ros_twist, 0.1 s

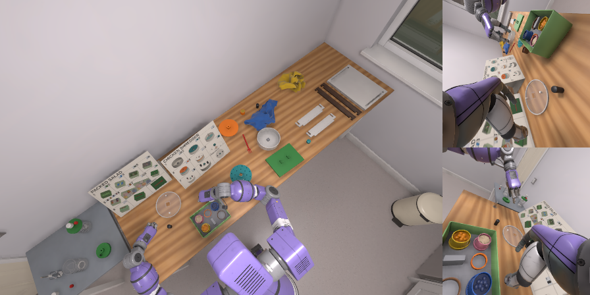R 493 -25 191, 7 4 -100, 54 84 7, 34, tips 15 13 124, 15 80 126, 6 44 74, -10 40 66. L 570 333 187, 58 10 -81, -18 98 0, 35, tips 15 -13 124, 15 -81 126, 7 -44 74, -10 -40 66. Base. Camera 202 -55 1471, 36 -17 -92, -61 -79 -9

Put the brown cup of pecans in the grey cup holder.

right_twist: {linear: {x: 0.090, y: -0.105, z: -0.162}, angular: {x: -0.51, y: -0.20, z: -0.23}}
right_gripper: {position: 0.034}
right_thumb: {thumb_x: 0.000, thumb_y: 0.000, thumb_z: 0.000}
right_index: {index_x: 0.000, index_y: 0.000, index_z: 0.000}
right_middle: {middle_x: 0.000, middle_y: 0.000, middle_z: 0.000}
right_ring: {ring_x: 0.000, ring_y: 0.000, ring_z: 0.000}
left_twist: {linear: {x: 0.000, y: 0.000, z: 0.000}, angular: {x: 0.00, y: 0.00, z: 0.00}}
left_gripper: {position: 0.035}
left_thumb: {thumb_x: 0.000, thumb_y: 0.000, thumb_z: 0.000}
left_index: {index_x: 0.000, index_y: 0.000, index_z: 0.000}
left_middle: {middle_x: 0.000, middle_y: 0.000, middle_z: 0.000}
left_ring: {ring_x: 0.000, ring_y: 0.000, ring_z: 0.000}
cmd_vel: {linear: {x: 0.000, y: 0.000}, angular: {z: 0.00}}
